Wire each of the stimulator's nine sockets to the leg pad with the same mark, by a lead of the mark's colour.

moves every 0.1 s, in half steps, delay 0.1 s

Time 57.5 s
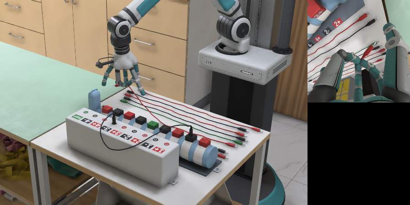C528 R477719706509599507540490591000t500493636i593470643m506505636r495505637l402468641e549609750

R550418435479412502500t500506495i503499498r505496496l495498496
R556444436478408507500i503499498l495498496
R558466436480406509500
R561482437481404511500i502499499
R561490437482404512500i502499499
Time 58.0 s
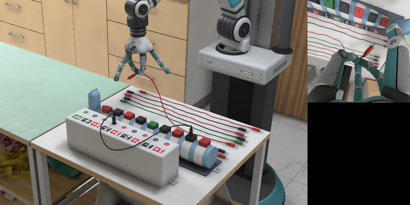C528 R491702687503600493456508589000t500493636i597469641m506505637r495504637l400467640e563603753

R562492439482404517500l496499497
R563492440483404518500
R565490439484404523500l496499497
R564490438485406524500
R562492439487406528500
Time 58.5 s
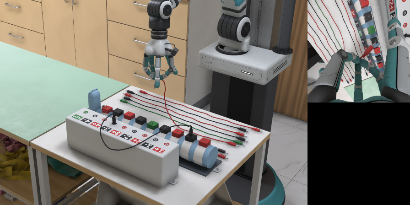C528 R509700669498598479402501517000t500493636i599468640m506505637r495504637l398467638e571600755

R562492439487406531500
R562490439488408532500
R560492438490408536500
R556492436491410540500
R553490433492410542500
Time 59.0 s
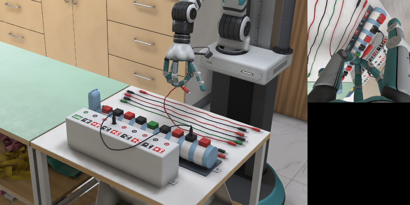C528 R525698650492593465428470437000t500493636i599468640m506505637r494504637l397467638e576600754

R548490429493412543500
R542492426495414547500m495496496
R532492423495414549500
R525490418496416551500
R513490416496418555500
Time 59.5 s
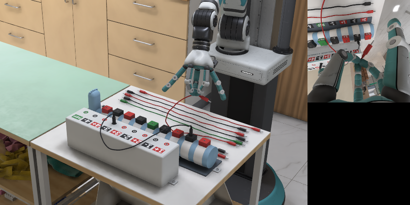C528 R537696628487587452514454413000t500493636i599468640m506505637r494504637l397467638e577602745

R506492416498420557500
R503504423500428553500
R503520433498438547500
R501550456498456533500
R500574478499476520500
